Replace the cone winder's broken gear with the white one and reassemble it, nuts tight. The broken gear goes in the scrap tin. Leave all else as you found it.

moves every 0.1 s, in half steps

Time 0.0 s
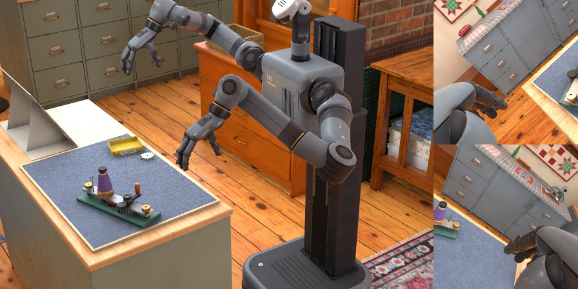C527 R431682759499600501412500453096t517487622i529606623m506607625r482607621e495673844 L481708635501600500589499546096t517513622i529394623m506393625r482393621e579706619

R505502508e471524484 L504502500
R501496512 L504498500
R503490510e473514484 L504488502e484490503
R505478508e473498486 L504476502e484476503
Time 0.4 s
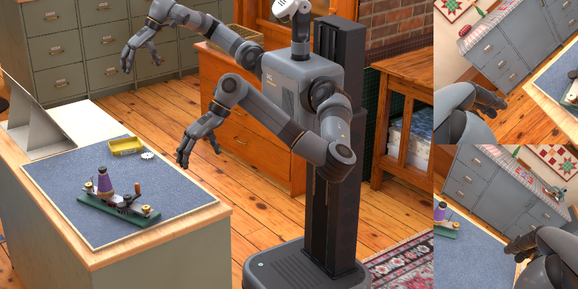C527 R430679759500600501411500453096t517487622i529606623m506607625r482607621e494673844 L481706635501600500589499546096t517513622i529394623m506393625r482393621e579705619

R507466507e475484486 L504464502e486464503
R507458507e475478486 L504456500e484458501
R507454509e470482482 L504452500e480458502
R505454510e468484480 L504452500e480460502
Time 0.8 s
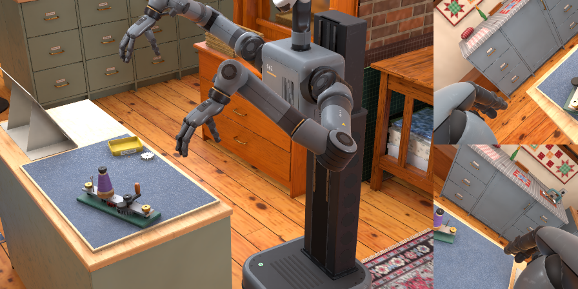C527 R430669759499600501411500453096t517487622i529606623m506607625r482607621e493665844 L481696635501600500589499546096t517513622i529394623m506393625r482393621e579696619

R505464508e470486482 L504462502e482464503
R505466508e475482484 L504464500e484464503
R507466507e475482486 L504464500e484464503
R507464507e475480486 L504462500e484462503
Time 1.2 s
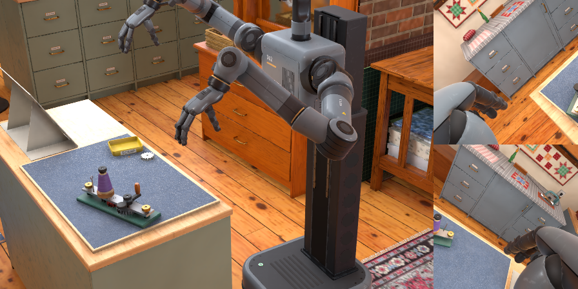C527 R430660759500600501412500453096t517487622i529606623m506607625r482607621e493657844 L481687635501600500589499546096t517513622i529394623m506393625r482393621e578688619

R505460508e475476484 L504458502e484458503
R505458510e475476484 L504458502e484456501
R505462510e475480484 L504462500e484460501
R505470508e475486484 L504468500e484468503
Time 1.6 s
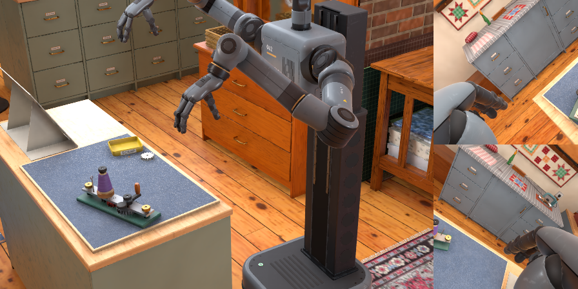C527 R430651759499600501411500453096t517487622i529606623m506607625r482607621e493647844 L481678635501600500589499546096t517513622i529394623m506393625r482393621e579678619

R505470508e473488484 L504468500e482468503
R507468507e473486484 L504466500e482466503
R507468509e473484484 L504466502e482466503
R507462509e473482484 L504460502e482462503
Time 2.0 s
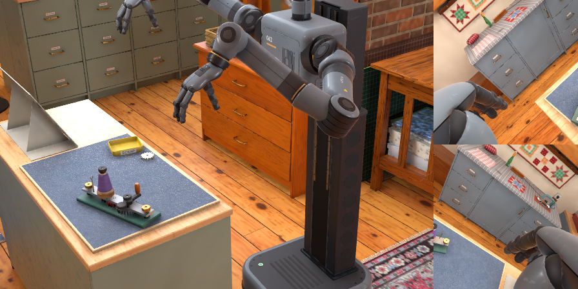C527 R430644759500600501411500453096t517487622i529606623m506607625r482607621e493639844 L481670635501600500589499546096t517513622i529394623m506393625r482393621e579671619

R505464510e475478484 L504462500e484460503
R505472508e479478488 L504470500e488464503
R507486507e477492488 L504484500e486478503
R507496509
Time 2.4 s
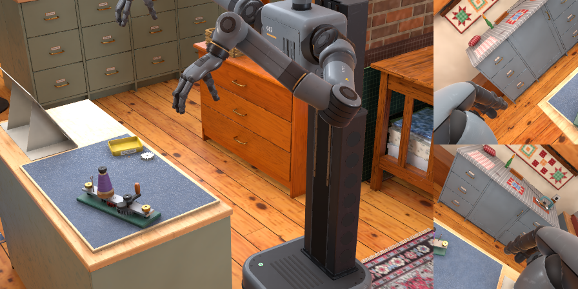C527 R430638759499600501412500453096t517487622i529606623m506607625r482607621e494631844 L481665635501600500589499546096t517513622i529394623m506393625r482393621e579663619

hold
hold
hold
hold
B500500501
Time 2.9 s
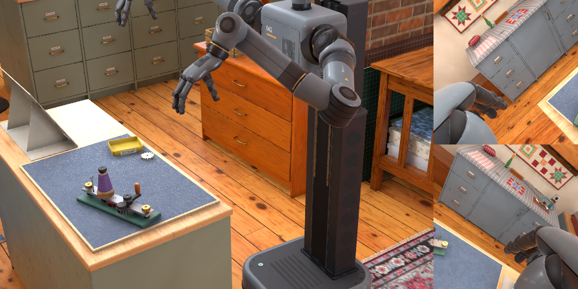C527 R430638759500600501412500453096t517487622i529606623m506607625r482607621e494631844 L481665635501600500589499546096t517513622i529394623m506393625r482393621e579663619

B501500507
B502500518
B502500531
R504504504 L506502496 B503500542
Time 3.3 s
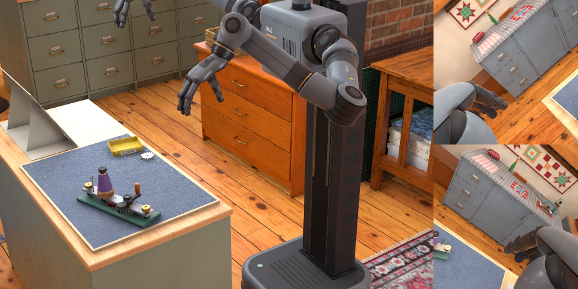C527 R429638752500600501414500449096t517487622i529606623m506607625r482607621e489631840 L486665630501600500587499550096t517513622i529394623m506393625r482393621e585663619

B504500551
L508502497 B505500559
R507500507 B506500565
L506500500 B506501570
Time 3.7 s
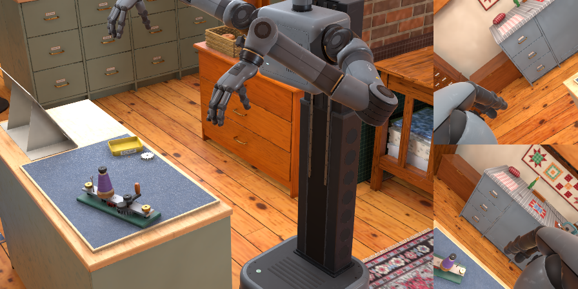C527 R429638728499600501422500437096t517487622i529606623m506607625r482607621e472631821 L503665616501600500578499562096t517513622i529394623m506393625r482393621e606663621

B506501575
R505502510 B507501578
R505502510498500500500 L508500501 B507501578
B507501577
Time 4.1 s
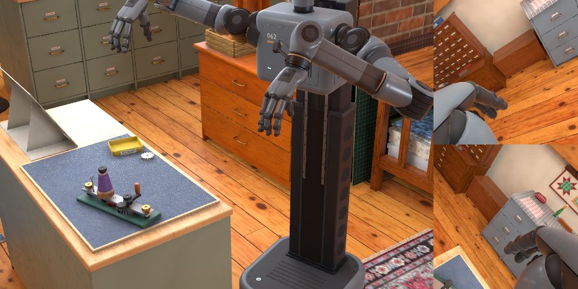C527 R437638687499600500441500419096t517487622i529606623m506607625r482607621e456631792 L538665599501600500560499580096t517513622i529394623m506393625r482393621e633663628

B506501575
B506501570
B505501564
L502500504 B505501556
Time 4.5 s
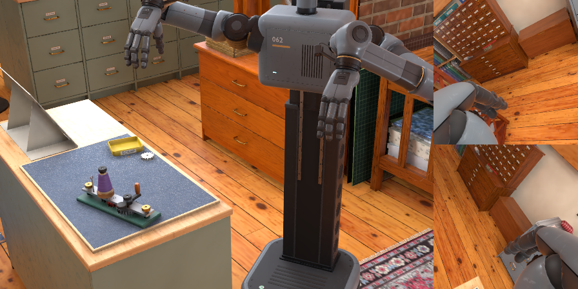C527 R451638656499600500460500408096t517487622i529606623m506607625r482607621e448631763 L569665591501600501541499591096t517513622i529394623m506393625r482393621e655663641

L500500504 B504501547
B503501537
R495502514 B502501527
R493502515 L498500506 B502501517
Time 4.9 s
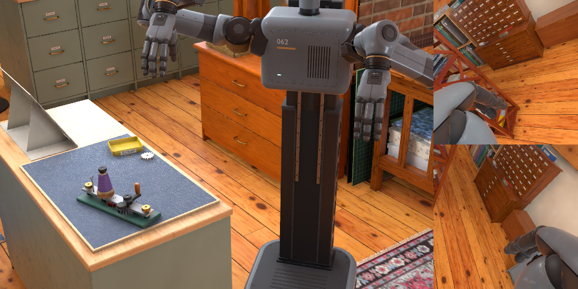C527 R462638640499600500472500404096t517487622i529606623m506607625r482607621e446631746 L587665590501600501530499595096t517513622i529394623m506393625r482393621e666663650

R493504515
R493504513 L498500504
hold
hold
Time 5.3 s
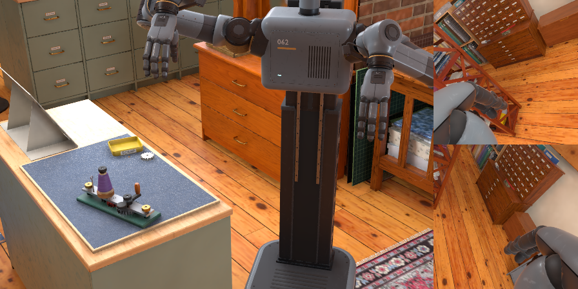C527 R463638639499600500473500404096t517487622i529606623m506607625r482607621e446631745 L588665590501600501529499596096t517513622i529394623m506393625r482393621e667663650

hold
hold
Re489536461
Rr500498500 L502502504
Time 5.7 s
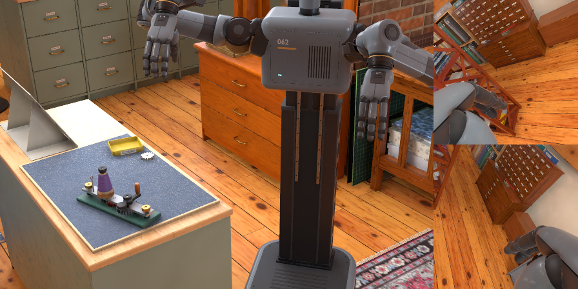C527 R463638639499600500473500404096t517487622i529606623m506607625r482607621e445632744 L588665590501600501529499596096t517513622i529394623m506393625r482393621e667663650

R497504510r502475501
Rr505445485
Rr505440460
Rr503459446
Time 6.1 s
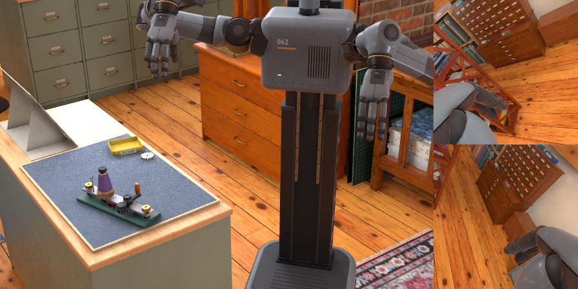C527 R463638639499600500473500404096t517487622i529606623m506607625r486555607e445633743 L588665590501600501529499596096t517513622i529394623m506393625r482393621e667663650

Rr501485463
hold
Rr500500495
R495506512500502500500t500503501i500497501m500497500
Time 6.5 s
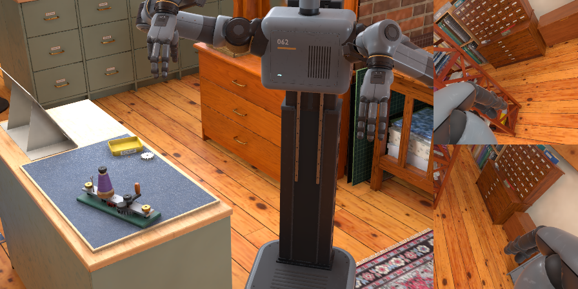C527 R463638639499600500473500404096t517487622i529606623m506607625r487540570e445633743 L588665590501600501529499596096t517513622i529394623m506393625r482393621e667663650

R487516517500510500500t500508502i499492501m500491500
R480528524500520500500t500512502i499489501m500488500r500500499e496518496
R470542530500532498500t500510501i499488500m500488500r500500499e496524498
R465556537500540498500t500511500i499489500m500488500e496526504
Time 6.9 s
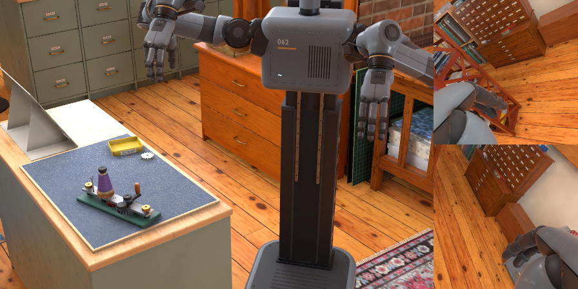C527 R459643641499600501459500409080t517498624i528594625m506595625r487540567e445634747 L588665590501600501529499596096t517513622i529394623m506393625r482393621e667663650

R457568542498548500500t500510500i499488500m500488500e497526516
R451578544498556500500t500510500i499488500m500488500e499520516
R451586544500560500500t500511500i499489500m500488500e501506516
R451588542502562500500t500510500i499494500m500489500e505478512
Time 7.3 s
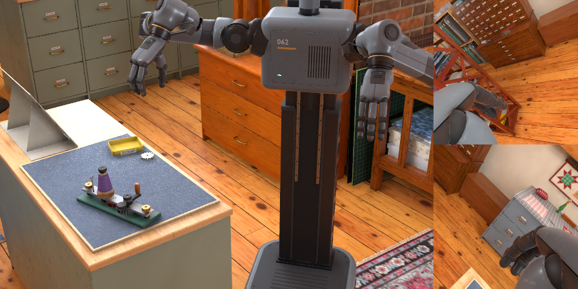C527 R448658648500600500425500433054t517510624i527580625m506581625r487540567e445644752 L588665590501600501529499596096t517513622i529394623m506393625r482393621e667663650

R451588542502564502500t500509500i500495500m500495500
R451588544502564502500t500499500i500499500m500499500
R450588546502564502500t500511498i499491499m500494498r500500498
R448586548502564502500t500501500i500498500m500498500r500501500e497480482
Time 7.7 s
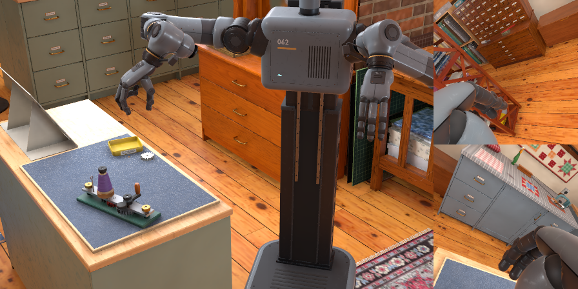C527 R436677655501600500403501477042t517516624i526575625m506575624r487540566e445644755 L588665590501600501529499596096t517513622i529394623m506393625r482393621e667663650

R444584551502566502500t500509498i500496499m500496499
R444582549500564502500t500499500i500502500m500502501r500500501e493502464
R444582547500564502500e491526459
R445582544498564502500e487568457
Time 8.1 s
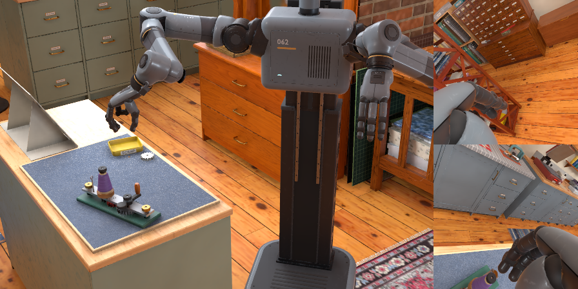C527 R423696663501600500404501527035t517521623i526573624m506573624r487540567e445641752 L588665590501600501529499596096t517513622i529394623m506393625r482393621e667663650

R447582540498564502500e488592451
R449588540500564500500e492582446
R451582538500560500500e496570446
R455570534500554502500e500570450
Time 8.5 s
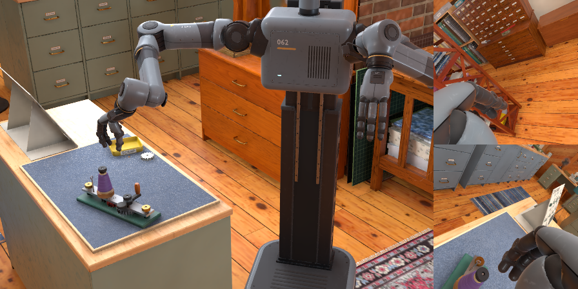C527 R411713671501600499427501569037t517520623i526573624m506574625r487540567e444652746 L587665590501600501529499596096t517513622i529394623m506393625r482393621e667663650

R464562531500548502500
R472550526500538500500
R480536522500526500500
R487524517500518502500
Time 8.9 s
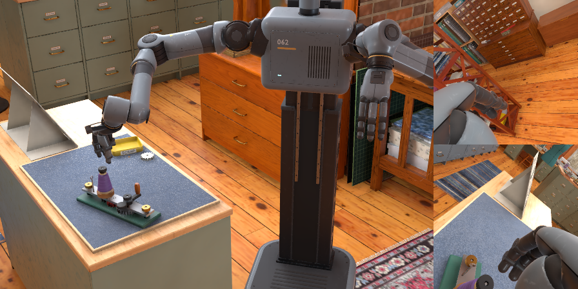C527 R404724675501600499451501587037t517520623i526573624m506574625r487540567e444661742 L588665590501600501529499596096t517513622i529394623m506393625r482393621e667663650

R495510510
R500502506500502500500
hold
hold
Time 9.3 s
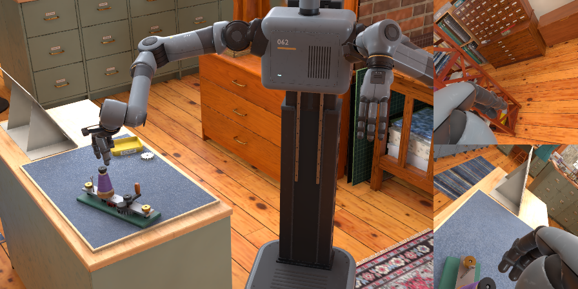C527 R403726676500600500454500589037t517520623i526573624m506574625r487540567e444662741 L588665590501600501529499596096t517513622i529394623m506393625r482393621e667663650

hold
hold
R501500508
R501500510
hold
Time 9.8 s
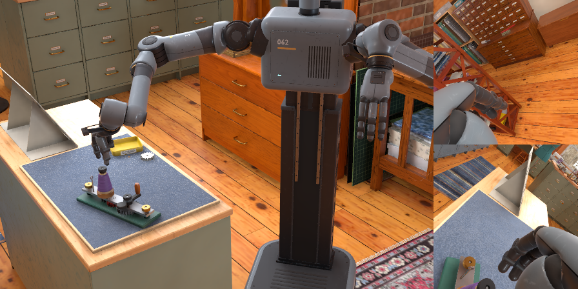C527 R402726676500600500454500589037t517520623i526573624m506574625r487540567e444662742 L588665590501600501529499596096t517513622i529394623m506393625r482393621e667663650

hold
hold
R492502501498502502500
R486504495
R490512495
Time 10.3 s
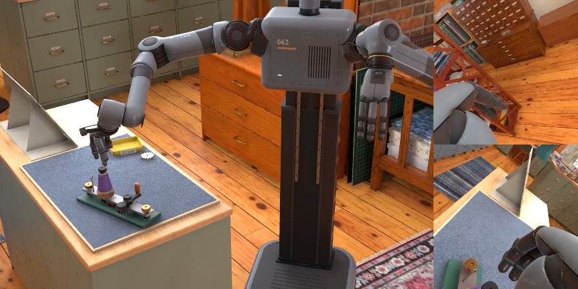C527 R401726676499600499455500589037t517520623i526573624m506574625r487540567e444663741 L588665590501600501529499596096t517513622i529394623m506393625r482393621e667663650

R498520500
R502516504
R502506506
hold
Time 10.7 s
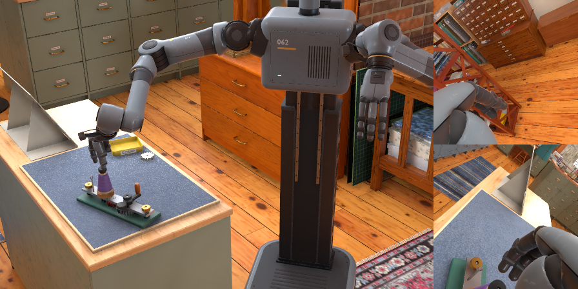C527 R400729675500600499455500589037t517520623i526573624m506574625r487540567e445665739 L588665590501600501529499596096t517513622i529394623m506393625r482393621e667663650

hold
R502512504t500502500i500498500m500498500
R504524504498500500500t500508499i500497500m500496499r500500499
R504528506t500501500i500499500m500498500r500500501
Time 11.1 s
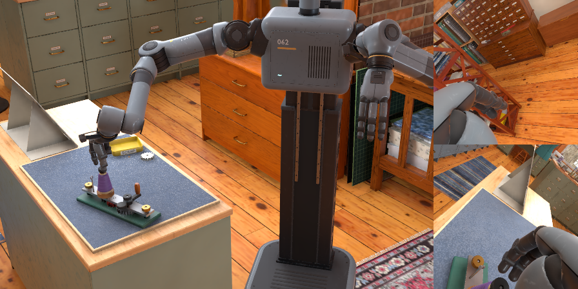C527 R400731675499600499455501589033t517522623i526572624m506572624r487540567e445666739 L588665590501600501529499596096t517513622i529394623m506393625r482393621e667663650

R502524506t501509499i500496500m500495499r500500499
R502518504t500497501i500501500m500501501r500500501
Rt500502501i500496500m500498502
Rt499501501i500496500
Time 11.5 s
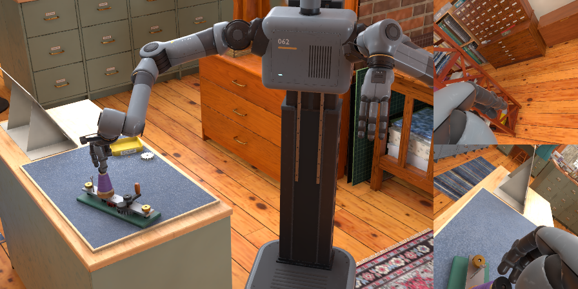C527 R400733675498600499455500589028t517525623i526570624m506569622r487540567e445667739 L588665591501600500529499596096t517513622i529394623m506393625r482393621e667663650

R504516502t500504500
Rt500505500i500496500m500498502
Rt500505500i500496500
Ri500496500
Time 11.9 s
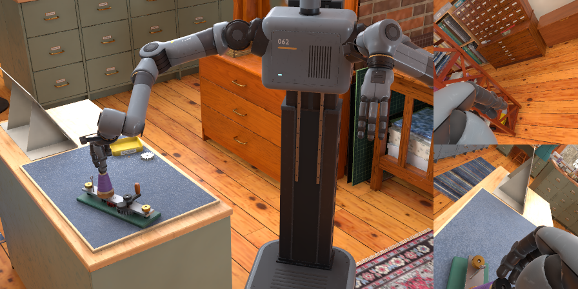C527 R400732675498600499455500589020t517530624i525565624m506568623r487540567e445667739 L588665591501600500529499596096t517513622i529394623m506393625r482393621e667663650

Rt500504500i500496500m500498502
Rt500504500i500496500
Rt500504500i500495500
Rt500505500i500501500m500497501
